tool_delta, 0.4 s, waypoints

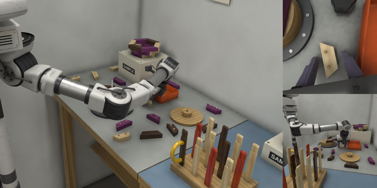R 62 708 1259, -37 90 23, 53 0 85, 50. Base. Camera 1587, 2 47 88, 100 -5 0

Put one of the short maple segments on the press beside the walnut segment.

R500500500500500500460
